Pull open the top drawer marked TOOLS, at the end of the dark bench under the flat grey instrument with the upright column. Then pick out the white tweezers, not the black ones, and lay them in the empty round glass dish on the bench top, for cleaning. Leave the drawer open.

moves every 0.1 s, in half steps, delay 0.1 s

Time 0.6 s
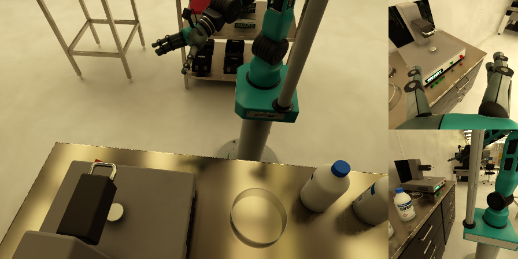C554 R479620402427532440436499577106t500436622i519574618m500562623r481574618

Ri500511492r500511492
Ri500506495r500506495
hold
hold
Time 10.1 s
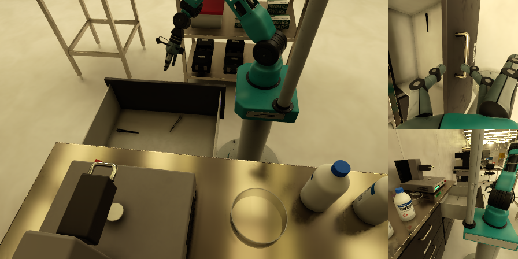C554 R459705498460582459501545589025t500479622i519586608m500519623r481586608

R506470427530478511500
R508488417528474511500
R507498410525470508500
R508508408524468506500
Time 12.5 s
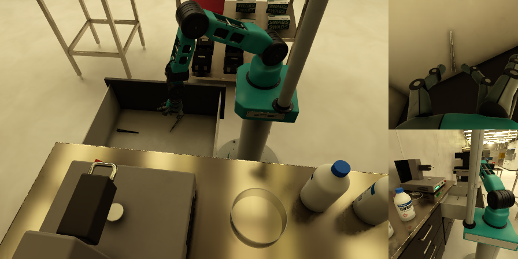C554 R465753460486599508414484549025t500479622i519586608m500519623r481586608

R498536510
R497558518500502500500
R497570521500504500500
R495568512
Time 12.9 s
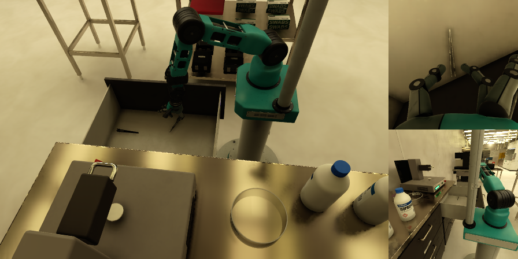C554 R464765463486599508415484550025t500479622i519586608m500519623r481586608

R494556500
R495540494
R497526497
R499512498
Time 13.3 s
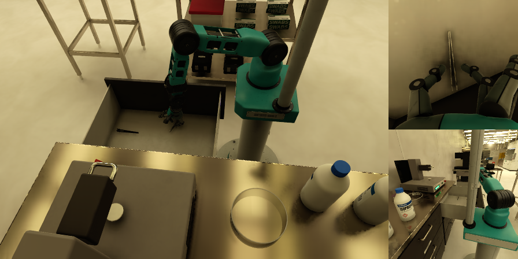C554 R463772463486599508415484551025t500480622i519586608m500519623r481586608

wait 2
R500502500t500503500m500497500
R500500500t500504500m500496500
Rm500496500
Rt500504500m500496500
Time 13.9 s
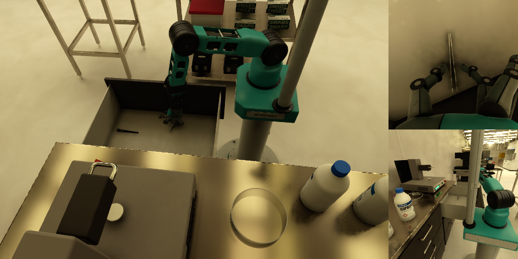C554 R463773463486599508415484551017t500483621i519586608m500516623r481586608

R500502500t500504500m500496500
Rt500504500m500496500
Rt500504500m500496500
Rt500504500m500496500
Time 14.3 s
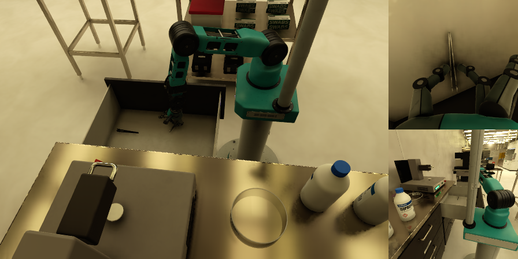C554 R463773463486599508415484551010t500487621i519586608m500512623r481586608

Rt500504500m500496500
Rt500504500m500496500
R500490500t500504500m500495500
R499478498t500501499i500499501m500496498r500499501
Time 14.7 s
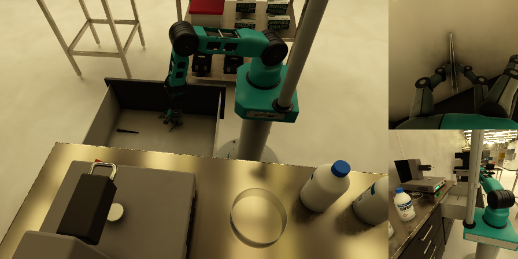C554 R463772463486599508415484551004t500490622i519586608m500509624r481586608

R499464493t500505498i500496503m500490495r500496503
R498452483t500509495i500495504m500484491r500495504
R494438466t500510495i500495504r500495504
R492430451t500511495i500495504m500485493r500495504
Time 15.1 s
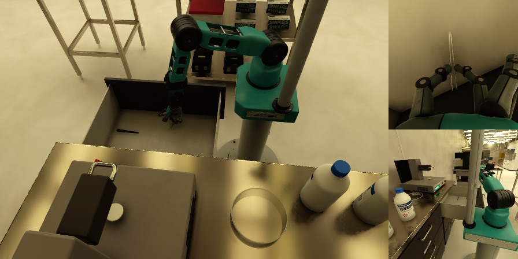C554 R463763459486599508415484551002t500491621i519582612m500507622r481582612

R493430448i500495504r500495504
R494438453i500494504r500494504
R496454464i500494504r500494504
R498468476i500494504r500494504
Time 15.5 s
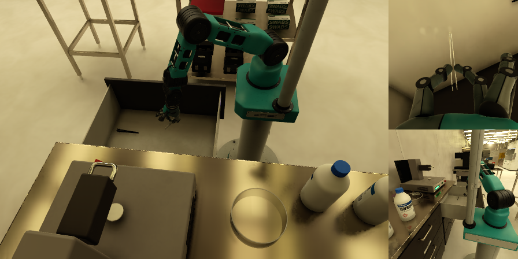C554 R461749449486599508415484551002t500491621i519575617m500508622r481575617

R498484489i500494503r500494503
Ri500494503r500494503
Ri500495503r500495503
R500500500i500495502r500495502
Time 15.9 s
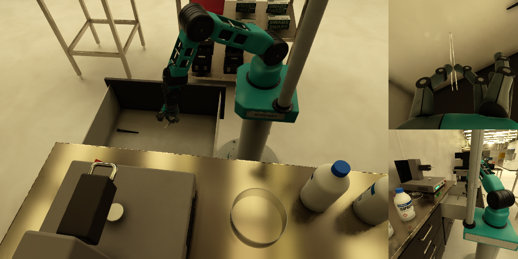C554 R461748448486599508415484551002t500491621i519569620m500508622r481569620

R500496500
R500482500498498501500
R500462500497496503500
R500432500495492507500
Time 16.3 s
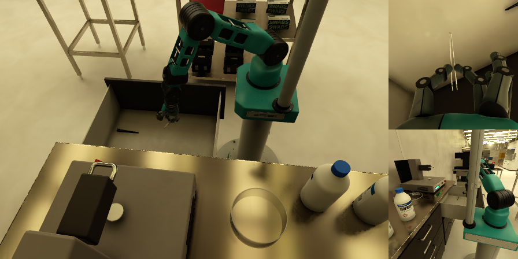C554 R461744448485599507415484550002t500491621i519565622m500508622r481565622

R501410502494490508500
R501392502493488511500
R501386502493488511500
R503384500492486512500
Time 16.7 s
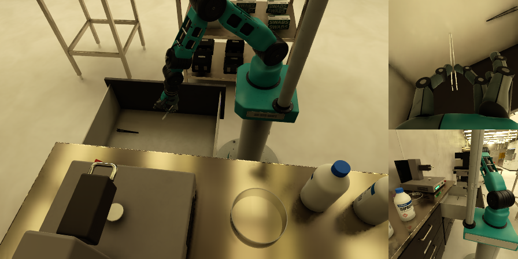C554 R461723448477597501412479543002t500491621i519565621m500508622r481565621

R503384500493484511500
R503384500495484512500
R504386499495486512500
R512388487493484511500
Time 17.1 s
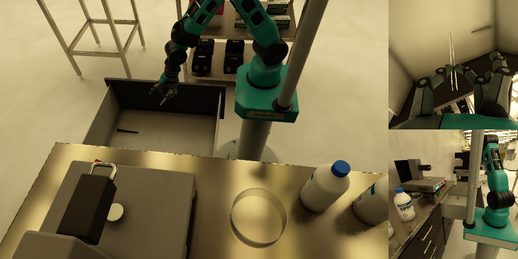C554 R462696447468594492410472534002t500491621i519565621m500508622r481565621

R519394470492482509500
R532408449489482509500
R544426431490482506500
R555446416490482506500
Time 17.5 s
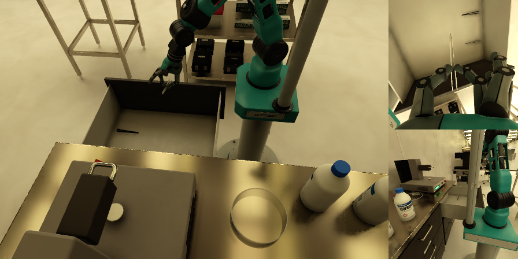C554 R469678435464592482408469524002t500491621i519565621m500508622r481565621

R557466409490484503500
R560482404490486501500
R560492404489486499500
R561496403489486499500
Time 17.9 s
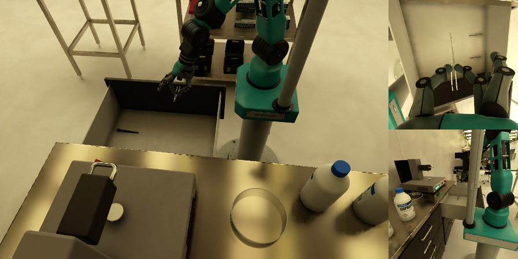C554 R480674418465590472406469517002t500491621i519565621m500508622r481565621

R561496403492488499500
R561496403492488499500
R561496403492488499500
R560498404493486498500
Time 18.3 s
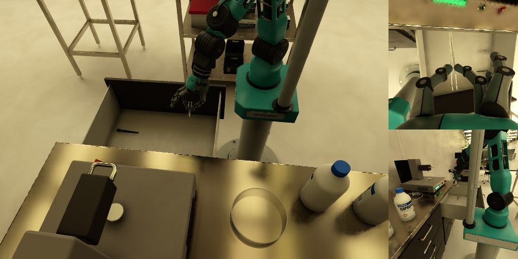C554 R493673397468588464405470511002t500491621i519565621m500508622r481565621

R560498401495486497500
R560498401496488495500
R560496401496488495500
R561496403498486494500
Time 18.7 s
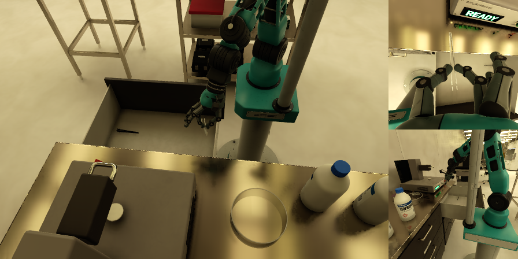C554 R507673374475587459404473502002t500491621i519565621m500508622r481565621

R560496404499486493500
R560496401500486494500
R560496401500486494500
R560496401502486493500
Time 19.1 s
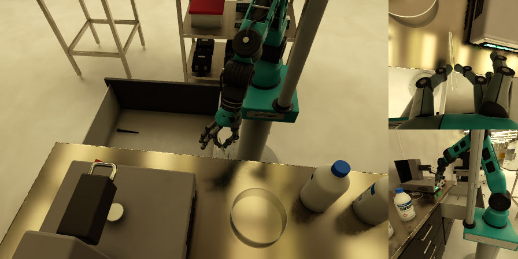C554 R518672356482589457403477493002t500491621i519565621m500508622r481565621

R559496402502488493500
R559496402503486495500
R560496401503486495500
R560500401503486492500
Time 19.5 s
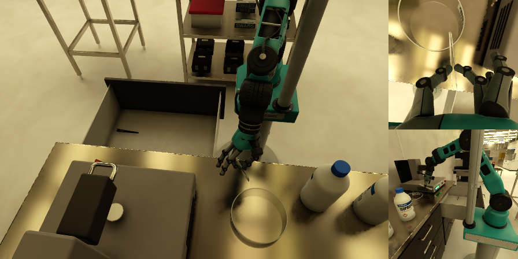C554 R531671335490590458403482483002t500491621i519565621m500508622r481565621

R560504404503486492500
R554520412506486492500
R546534424509486492500
R530540446508488493500
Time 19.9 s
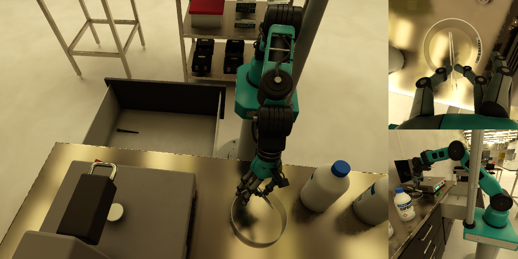C554 R543676315501593463405490471002t500491621i519565621m500508622r481565621

R520532467505492496500
R507516486503496497500
hold
hold
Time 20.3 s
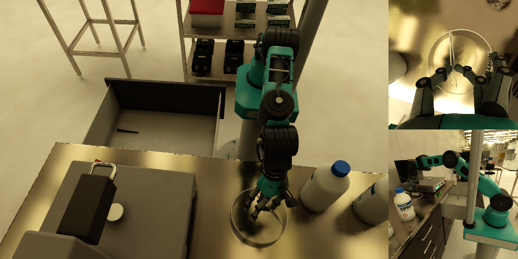C554 R545680312503594465405492469002t500491621i519565621m500508622r481565621

R500500500
R500502500
R500514500
R500528500
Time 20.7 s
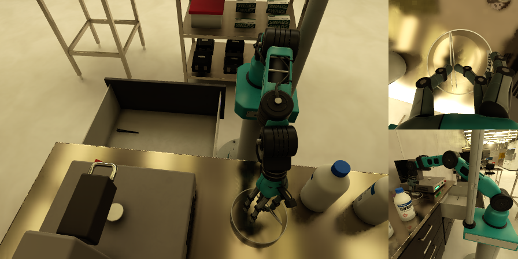C554 R545681312503594465405492469002t500491621i519565621m500508622r481565621

R498546501
R498558501
R497562500
R499558498
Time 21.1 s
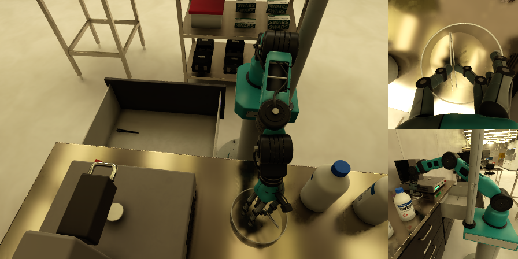C554 R544693312503594465405492469002t500491621i519565621m500508622r481565621

R498550494
R498540491
R499534493
R499526496
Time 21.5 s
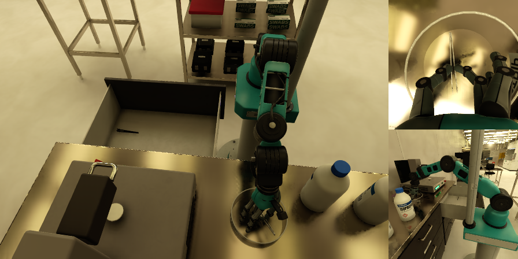C554 R544701311503594465405491469002t500491621i519565621m500508622r481565621

R499526498
R500522500
R500512500
R500504500
